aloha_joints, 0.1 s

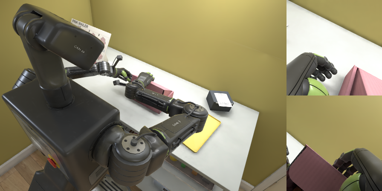R joints 76 14 -96 106 3 -79 91, 530 77 956, 54 13 -83, 81 19 56, 48, tips 15 17 124, 21 80 125, 4 80 125, -13 77 122, -27 80 110. L joints 39 51 -48 107 30 -55 113, 572 204 898, 40 -65 -65, -75 -64 18, 58, tips 17 -10 125, 21 -83 125, 4 -83 125, -13 -83 122, -28 -86 109. Torso joints 408. Base. Camera -123 -347 1565, 62 41 -67, 59 -80 7
[0.678, 0.889, -0.840, 1.873, 0.520, -0.961, 1.977, 0.60, 0.017, -0.010, 0.125, 0.021, -0.083, 0.125, 0.004, -0.083, 0.125, -0.013, -0.083, 0.122, -0.028, -0.086, 0.109, 1.328, 0.242, -1.671, 1.858, 0.048, -1.384, 1.596, 0.50, 0.015, 0.017, 0.124, 0.021, 0.080, 0.125, 0.004, 0.080, 0.125, -0.013, 0.077, 0.122, -0.027, 0.080, 0.110, 0.408, 0.000, 0.000, 0.000]

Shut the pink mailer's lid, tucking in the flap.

[0.676, 0.887, -0.844, 1.870, 0.513, -0.961, 1.975, 0.60, 0.009, -0.011, 0.124, 0.021, -0.083, 0.125, 0.004, -0.082, 0.125, -0.013, -0.083, 0.122, -0.028, -0.086, 0.109, 1.274, 0.236, -1.766, 1.853, -0.213, -1.416, 1.711, 0.48, 0.015, 0.018, 0.124, 0.021, 0.080, 0.125, 0.004, 0.081, 0.125, -0.013, 0.077, 0.122, -0.027, 0.080, 0.110, 0.408, 0.000, 0.000, 0.000]
